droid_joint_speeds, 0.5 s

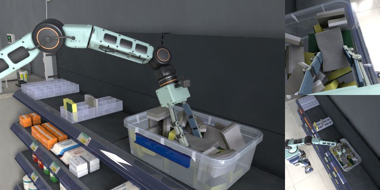R joints 39 54 11 55 141 -58 69, 583 -501 129, 4 -50 -87, -100 -7 0, 67. Torso joints 438. Camera -30 -952 480, 64 72 -27, 75 -67 1

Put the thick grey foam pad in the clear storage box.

[0.00, -0.02, -0.01, 0.03, -0.01, 0.03, 0.02, 0.31, 0.000]
